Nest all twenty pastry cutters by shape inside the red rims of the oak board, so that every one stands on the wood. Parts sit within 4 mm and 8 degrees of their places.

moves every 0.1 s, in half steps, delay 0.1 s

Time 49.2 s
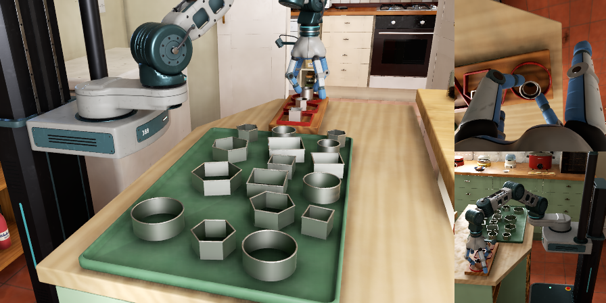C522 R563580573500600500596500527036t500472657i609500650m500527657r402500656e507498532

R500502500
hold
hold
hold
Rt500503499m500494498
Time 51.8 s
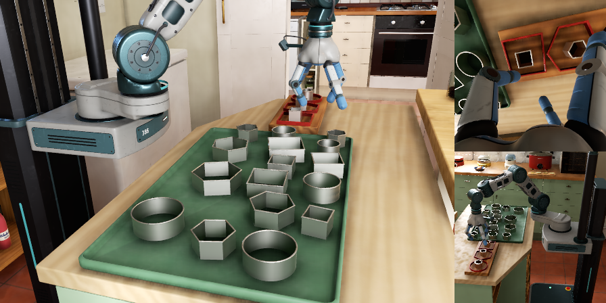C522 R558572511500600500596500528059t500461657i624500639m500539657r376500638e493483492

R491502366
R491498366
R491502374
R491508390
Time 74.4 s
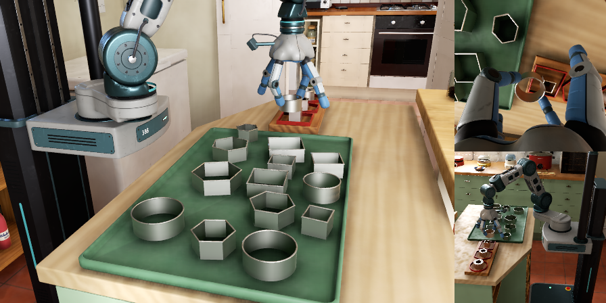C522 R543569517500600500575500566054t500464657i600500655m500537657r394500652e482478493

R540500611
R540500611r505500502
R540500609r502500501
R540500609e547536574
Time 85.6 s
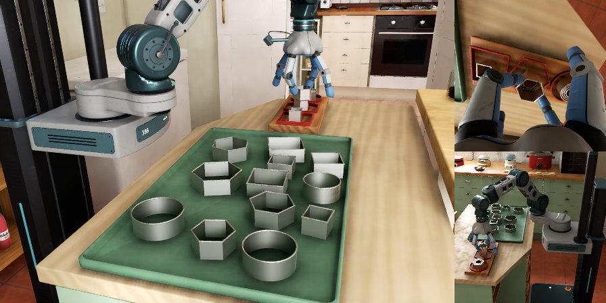C522 R554573547500600500575500566046t500469657i598500655m500534657r402500655e495486511

R500536500
R500528500
R500518500
R500508500
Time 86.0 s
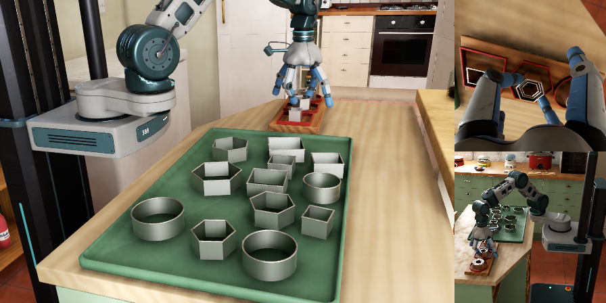C522 R554580547500600500575500566046t500469657i598500655m500534657r402500655e497488512

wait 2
Rt500503499m500493498
Rt500499500m500499500
Rt500498500m500502500
Rt500497500m500503500
hold
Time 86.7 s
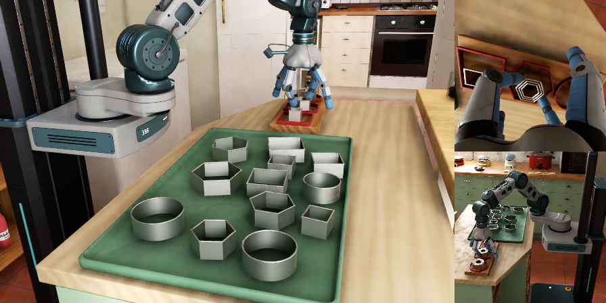C522 R554580547500600500575500566052t500465657i598500655m500536657r402500655e497488512

Rt500498500i502500499r498500499
R500490500t500498500i512500493r488500493
R500472500i515500491r485500491
R499462489i519500488r481500488
R496466468502498500500t500499500i512500492r488500492
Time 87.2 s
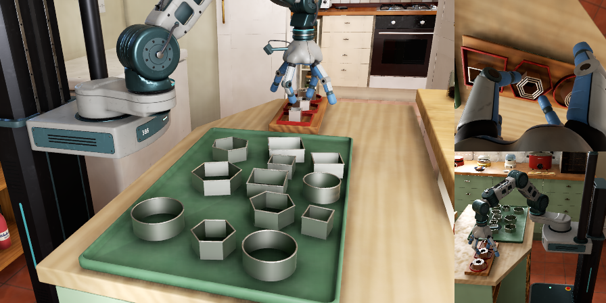C522 R554576547501600500575500566055t500463657i612500647m500537657r388500647e495487511

R492478436501496502500i508500494r492500495
R488488408501494502500i507500495r493500495
R485496389500492502500
R484500378500492500500i504500497r497500497e467492428
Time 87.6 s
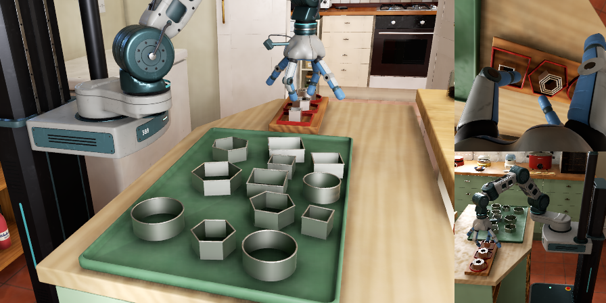C522 R552573529499600501572500569055t500463657i623500639m500537657r378500640e491482500

R483500374502492500500e469490428
R481500371501492502500r499500499e470490432
R483500374500492502500
R483500374500492502500
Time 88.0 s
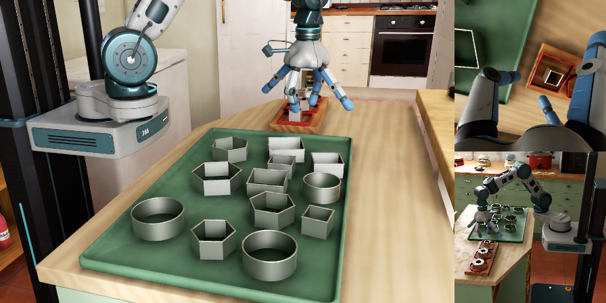C522 R548573502499600502568500574056t500463657i624500638m500537657r376500639e483481485

R483498372501492502500
R483500372501492502500
R483500372500492502500
R483500374500494502500
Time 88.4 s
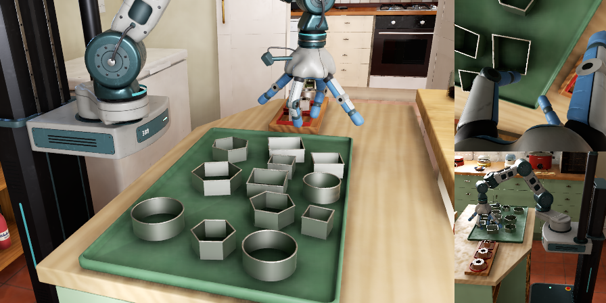C522 R544573475497600503563500578056t500463657i624500638m500537657r376500639e479480473

R483500374500494502500
R483500374500492502500
R483500372500492500500
R483500372500492500500e494522443
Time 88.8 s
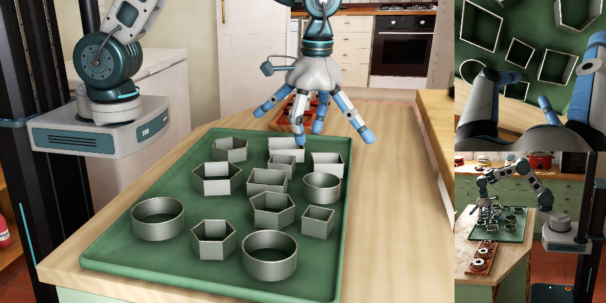C522 R540573448496600503558499581056t500463657i624500638m500537657r376500639e477482461

R483500374500492502500e498526444
R483500374500492502500e502528445
R484500374500492502500
R483500372500494502500
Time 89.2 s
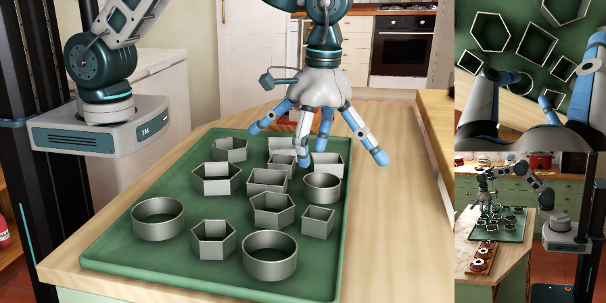C522 R537573421495600504553500585056t500463657i624500638m500537657r376500639e478488449

R483504380498494500500
R485508395498494500500
R490514419498494500500
R495520445
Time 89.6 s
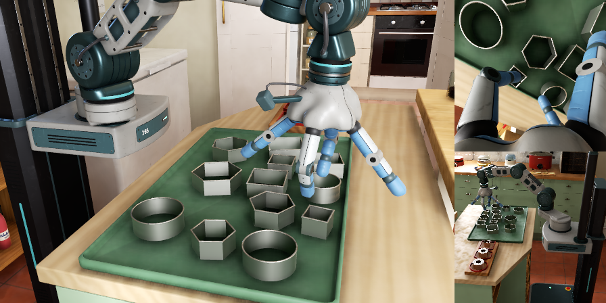C522 R533574398494600504549499587056t500463657i624500638m500537657r376500638e480497438

R498520467498498501500
R498514483
R501510494
hold
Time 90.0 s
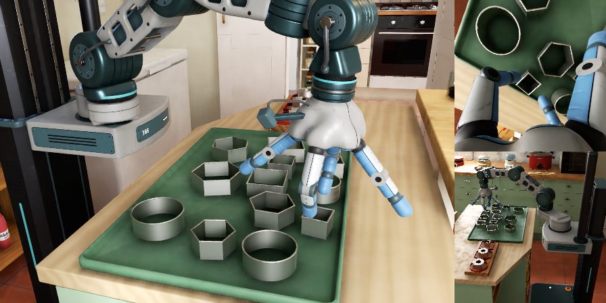C522 R533578393493600503548500588056t500463657i624500638m500537657r376500638e482500436

hold
hold
hold
R500516498500500498500
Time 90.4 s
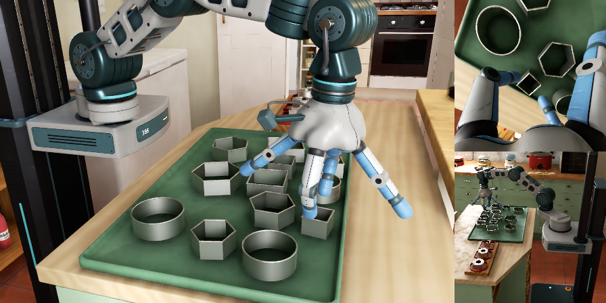C522 R533578393493600503548501588056t500463657i624500638m500537657r376500638e482500436

R500532498t500503499i499500501m500495499
R500534498t500503500i499500500m500498500
R502524500t500502500m500496499
R502512500t500501501i501500499m500500501
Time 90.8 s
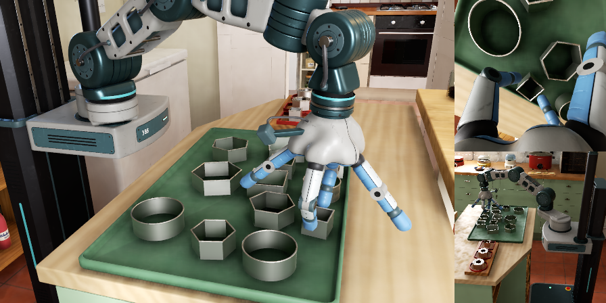C522 R533584393494600503548500588050t500465657i623500639m500534657r376500638e482502435

R500504500t500502499i500500501m500496499
Rt500499500i501500500m500501500
Rt500500501m500501500
Rt500499501m500502501
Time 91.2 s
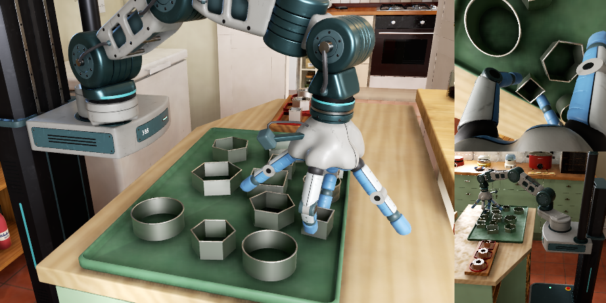C522 R533584393494600503548500588050t500465658i624500638m500534657r376500638e482502435

Rt500504500m500497501
Rt500506500
Rm500495500
Rt500505500m500495500
Rt500506500m500495500
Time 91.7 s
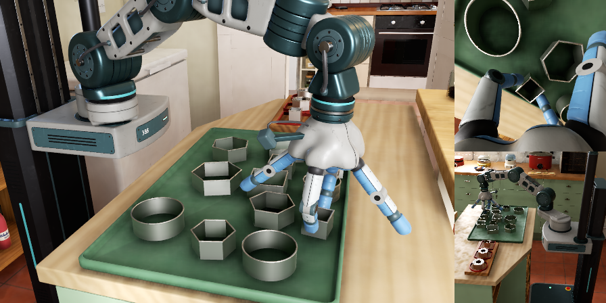C522 R533584393494600503548500588040t500471658i624500638m500530658r376500638e482502435

Rt500502499m500497499
Rt500504498i498500502m500493497r501500501
Rt500507496i495500505m500488494r505500504
R500488500t500508496i493500506m500487494r507500506
R500468500t500508497i493500506m500487495r507500506
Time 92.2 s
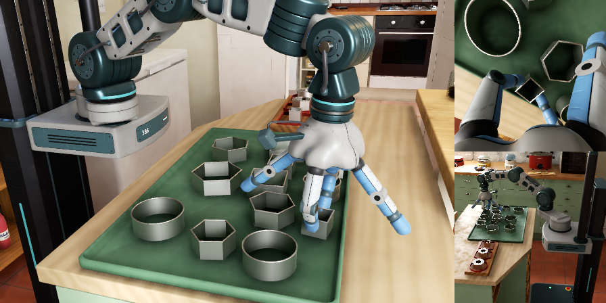C522 R533584393494600503548500588037t500473657i621500641m500529657r379500641e482502435

R499452504i493500505r507500505
R499442510502498500500i493500505r507500505
R503446530i493500505r507500505
R505458555500498500500i493500505r507500505e487466528
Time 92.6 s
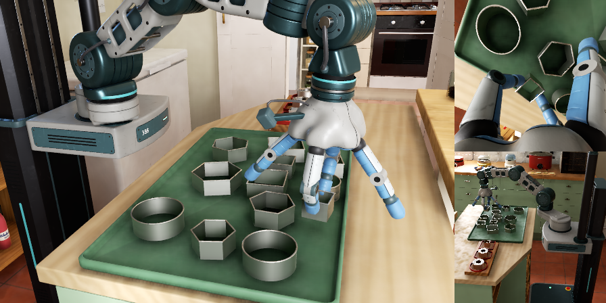C522 R533574394494600504547499588037t500473657i613500647m500529657r388500648e481497438

R507474584500496500500i493500505r507500505e479460540
R510488608e483458549
R513498621501496502500i499500501r501500501e486460556
R514500625501494502500i503500498r497500498e490466555
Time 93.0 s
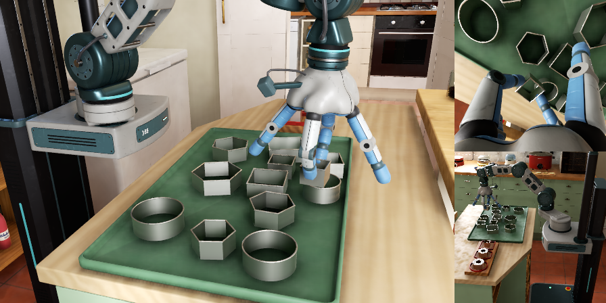C522 R535569413494600503545500589037t500473657i605500653m500529657r395500653e477489448

R512498623
R512500623502496500500
R512500623502494500500
R512500623500494500500
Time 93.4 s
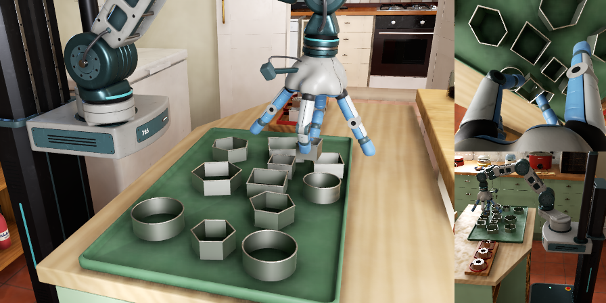C522 R538569440494600503542500591037t500473657i608500651m500529657r392500651e476482460

R512498623500496500500
R512498623502496500500
R514500623502494500500
R512500623502494500500
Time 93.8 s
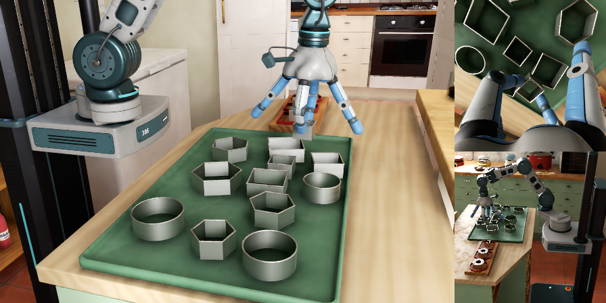C522 R540569466494600502539500592037t500473657i609500651m500529657r392500651e477479470

R512500625502494500500e515502545
R512500623
R512500623500496500500
R514500623500494500500
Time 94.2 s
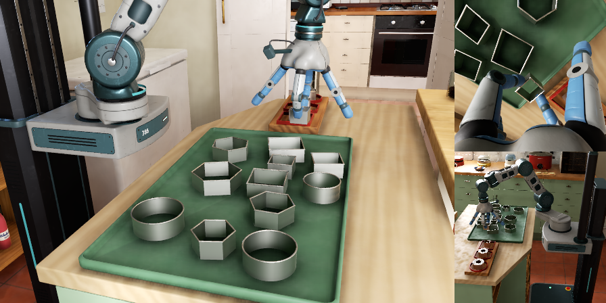C522 R543569492494600502536500593037t500473657i609500651m500529657r392500651e481479481

R512500616502494500500
R509502601502496500500
R507504578
R505506555500498500500
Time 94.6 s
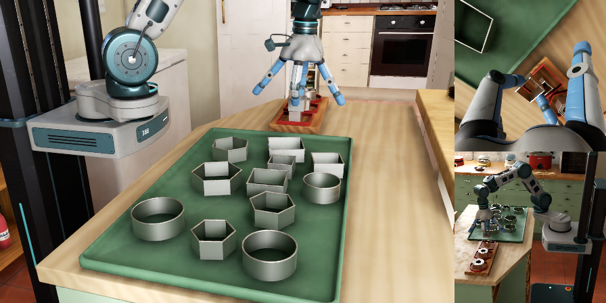C522 R545569516493600502533500594037t500473657i609500651m500529657r392500651e486481492

R504506534
R502504517
R502502507
hold
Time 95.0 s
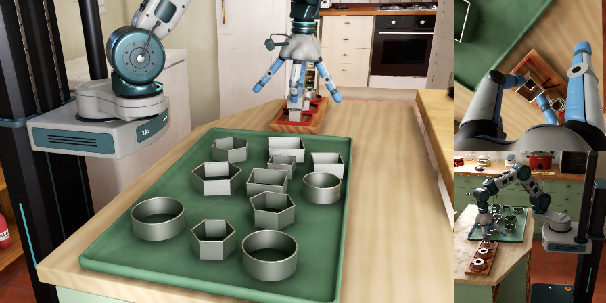C522 R546571522493600502532501595037t500473657i609500651m500529657r392500651e488481494

R500500500
hold
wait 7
R498504500500498500500
R498508500
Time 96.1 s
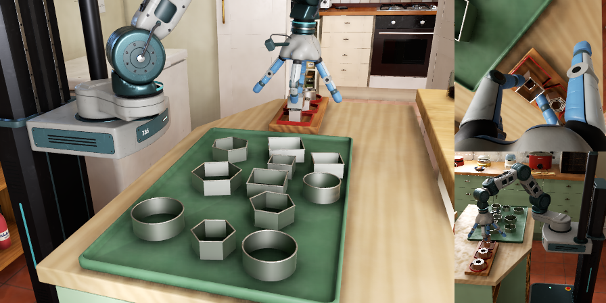C522 R546571522493600502532500595037t500473657i609500651m500529657r392500651e488482494

R498518500500498498500
R500526500
R500532500
R501534502
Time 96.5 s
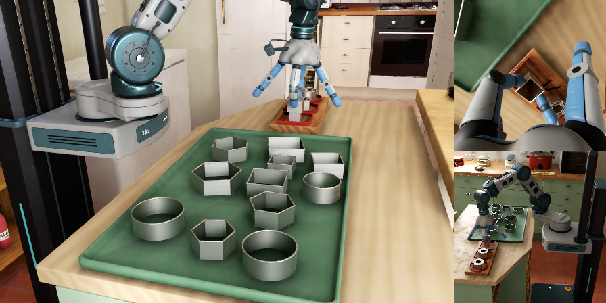C522 R546575522494600502531500595037t500473657i609500651m500529657r392500651e489483495

R500528502
R500518500
R500508500
hold
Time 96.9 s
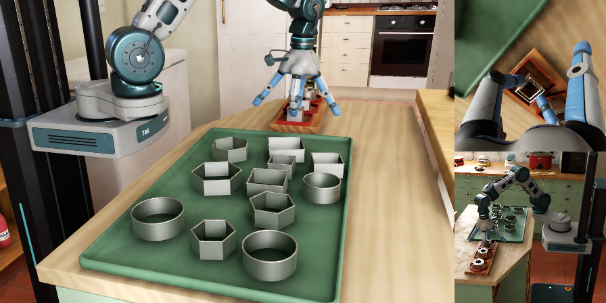C522 R546580522494600502531500595037t500473657i609500651m500529657r392500651e490484495

R500500500
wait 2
Rt500504499m500493498
Rt500499500m500499500
Rt500498500m500502500
Rt500496500m500504500
Rt500490500i504500497m500510500r496500497
Ri507500495r493500495
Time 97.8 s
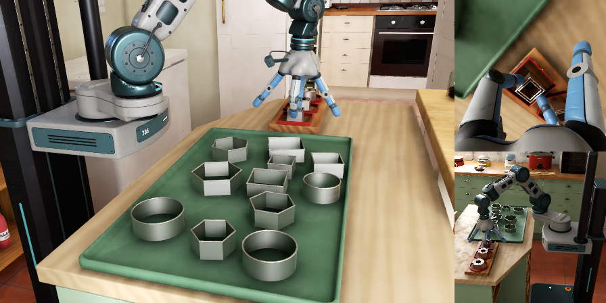C522 R546580522494600502531500595044t500469657i609500650m500532657r391500651e490484495

Rm500505500
Ri506500495r494500495
R500490500i506500495r494500495
R500472500i507500494r493500494
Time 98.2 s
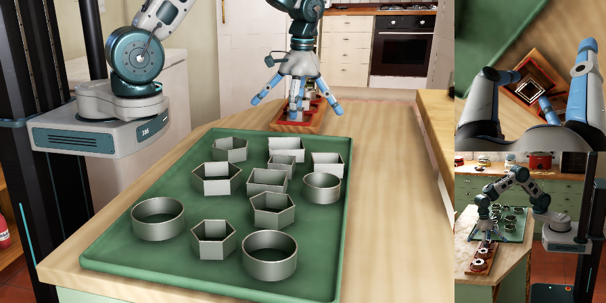C522 R546580522494600502531500595059t500461657i616500645m500539658r384500645e490484495

R496462491500506500500i507500494r493500494
R492464473500516500500
R487476445500532500500e471490462
R479490418500548500500
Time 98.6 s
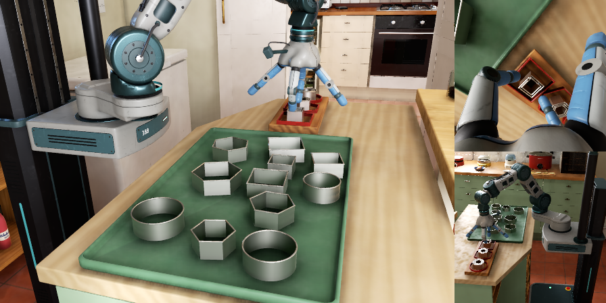C522 R545573519495600503539500592059t500461657i623500639m500539658r377500639e485481491

R474496400499558498500
R471498394499562498500
R470500391498564500500
R471500387498566500500
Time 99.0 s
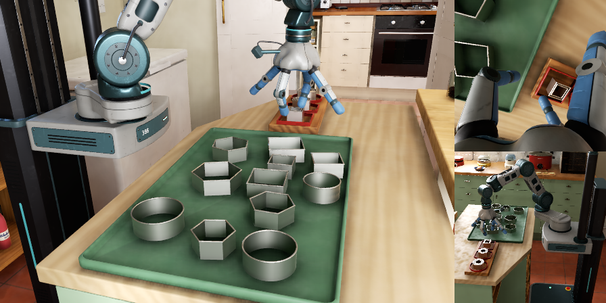C522 R539573498497600504574500568059t500461657i624500638m500539658r376500639e476477480

R470500389498566500500
R470500389496566499500
R470500389496566499500
R470500389496566501500
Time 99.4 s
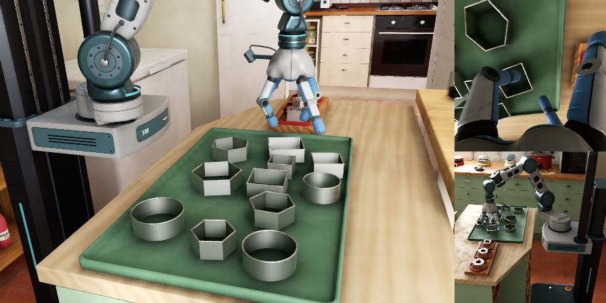C522 R533573474500600502597500524059t500461657i624500638m500539658r376500639e468475471

R472502398498560501500
R476508409498554501500
R481514427498542500500
R488520450498530500500
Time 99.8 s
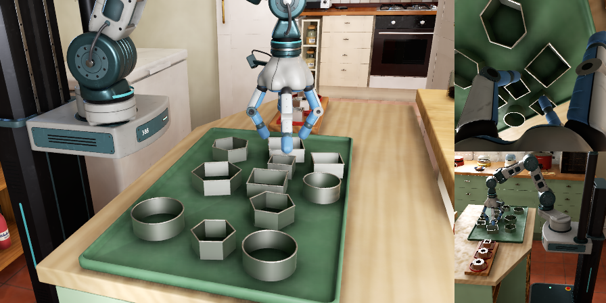C522 R528574453500600501598500481059t500461657i624500638m500539658r376500639e465475464

R493522471498518500500
R496518484498510501500e502512490
R498510493e500510494
R499504498e496502499
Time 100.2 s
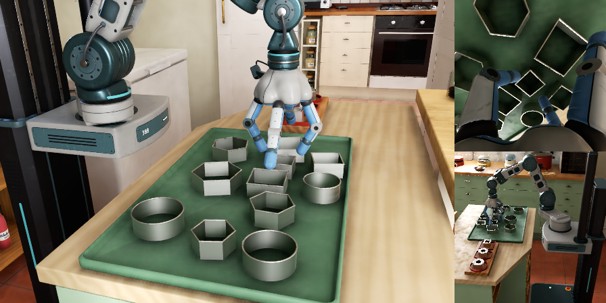C522 R526578447500600500595500469059t500461657i624500638m500539658r376500639e465477462

Re498498501
hold
hold
hold
hold
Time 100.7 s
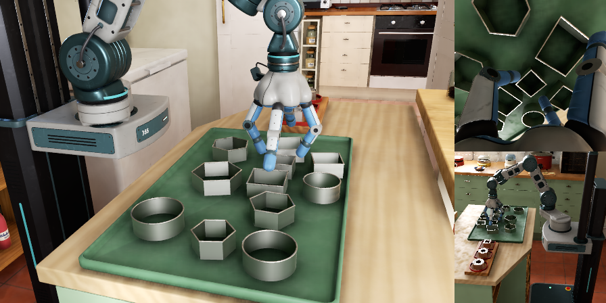C522 R526578447500600500595500469059t500461657i624500638m500539658r376500639e465477462

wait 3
R502516500
R502530499500500498500
R502530499
R500522500
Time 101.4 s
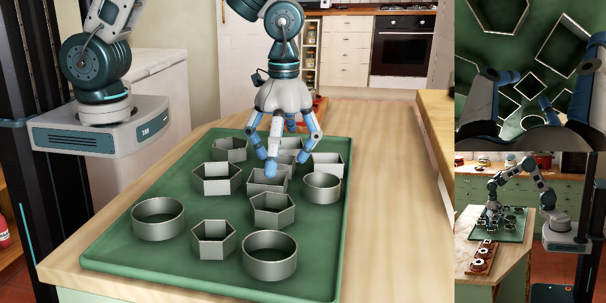C522 R526583447500600500595500469059t500461657i624500638m500539658r376500639e467478461

hold
R500504500
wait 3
Rt500505500m500495500
hold
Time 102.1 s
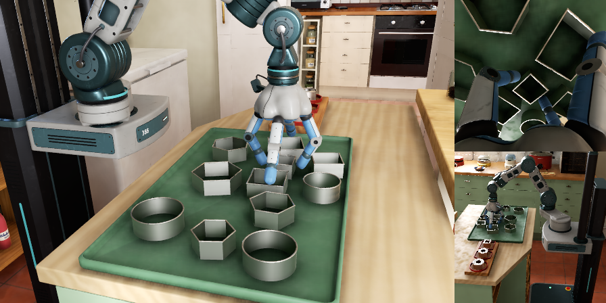C522 R526584447501600500595500469059t500461657i624500638m500539658r376500639e468479461

Rt500505500m500495500
Rt500505500m500495500
Rt500502500m500495500
Rt500502499m500495498
Rt500505497i497500502m500491496r502500502
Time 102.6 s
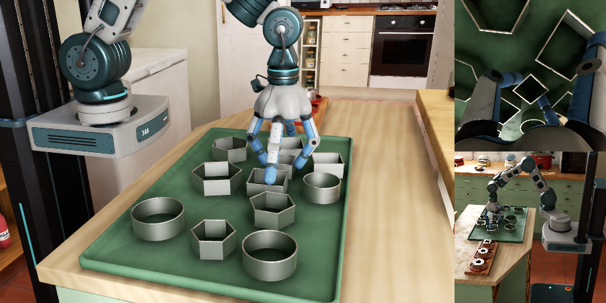C522 R526584447501600500595499469048t500466658i624500638m500533658r376500639e468479461

Rt500508497i493500506m500487495r506500506
R500488500r507500506
R500468500i493500505r507500506
R501452502500498500500i493500505r507500506
R502442509500496500500i493500505r507500505
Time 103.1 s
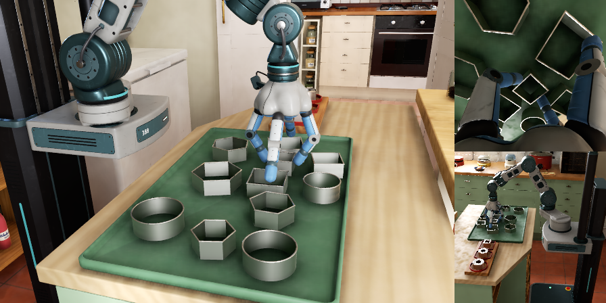C522 R526580447501600500595499470046t500467657i616500645m500532657r384500645e465477462

R506446524500486500500i493500505
R513458547500472502500i493500505r504500503
R519474571500458502500i493500504r505500503
R524488591500448502500i493500504
